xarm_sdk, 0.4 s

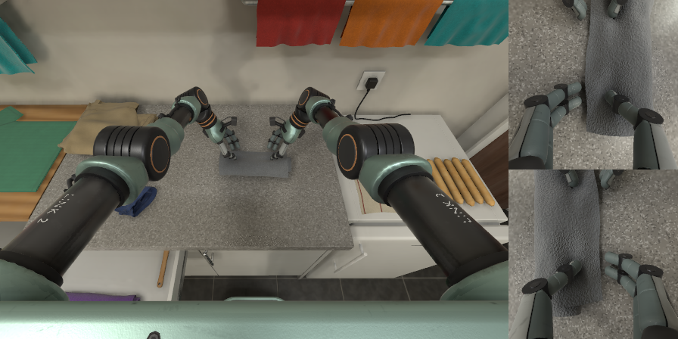R 642 -69 174, -8 45 -89, 100 0 -9, 33, tips 0 -26 145, 12 25 146, -12 25 146. L 642 74 175, -8 -46 -89, -100 1 8, 34, tips 0 26 146, 12 -25 147, -12 -25 146. Base. Head 0 56. Camera 125 0 829, 56 0 -83, 0 -100 0
right.set_servo_cartesian([641.8, -68.7, 174.1, -174.5, -26.8, 87.3])
right.set_gripper_position(225)
right.move_thumb(0.0, -25.9, 145.1)
right.move_index(11.5, 24.6, 146.3)
right.move_middle(-11.5, 24.6, 146.5)
left.set_servo_cartesian([642.4, 74.0, 174.9, 174.7, -27.0, -87.9])
left.set_gripper_position(229)
left.move_thumb(0.0, 26.0, 145.9)
left.move_index(11.5, -25.3, 147.1)
left.move_middle(-11.5, -24.9, 146.4)
base.move(0.0, 0.0, 0.0)
head.move(0.0, 56.1)

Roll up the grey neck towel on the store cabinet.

right.set_servo_cartesian([636.8, -69.0, 172.4, -173.2, -26.8, 86.7])
right.set_gripper_position(126)
right.move_thumb(0.0, -18.2, 145.5)
right.move_index(11.5, 16.3, 146.9)
right.move_middle(-11.5, 17.3, 146.6)
left.set_servo_cartesian([638.1, 73.8, 172.9, 173.6, -27.0, -87.5])
left.set_gripper_position(120)
left.move_thumb(0.0, 17.4, 145.4)
left.move_index(11.5, -16.2, 146.5)
left.move_middle(-11.5, -16.6, 146.5)
base.move(0.1, 0.1, 0.0)
